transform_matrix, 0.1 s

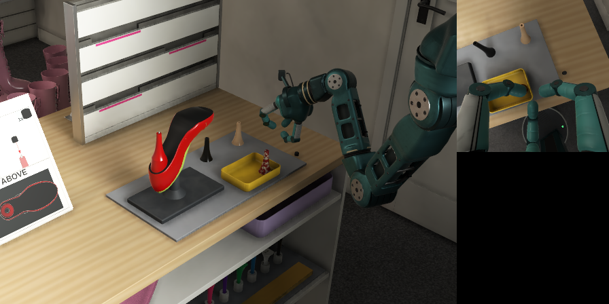R 500 -256 1027, 39 -23 -89, -87 -42 -28, 24, tips 0 -21 137, 17 10 136, -18 10 137. Base. Camera -67 1321 1955, 35 -78 -52, -90 -44 5
matrix: 0.310 -0.865 0.394 0.500 -0.879 -0.419 -0.229 -0.256 0.363 -0.275 -0.890 1.027; gripper: 0.024; thumb: 0.000 -0.021 0.137; index: 0.017 0.010 0.136; middle: -0.018 0.010 0.137
base: 0.000 0.000 0.000

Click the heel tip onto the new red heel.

matrix: 0.292 -0.921 0.257 0.491 -0.923 -0.342 -0.175 -0.290 0.249 -0.186 -0.950 0.998; index: 0.017 0.010 0.137
